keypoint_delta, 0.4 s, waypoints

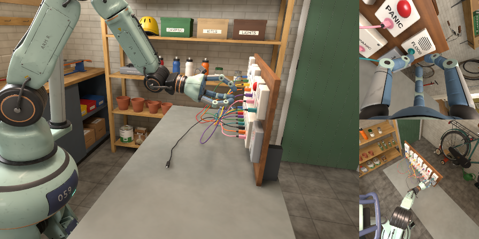R 169 203 743, 96 13 -25, -17 -47 -87, 25, tips 0 -21 147, 18 10 147, -18 10 146. Base. Camera 477, 1 36 93, 100 -3 0

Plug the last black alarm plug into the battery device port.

R458528546493448438468478447t500500500i500500500m499500500 B500500500
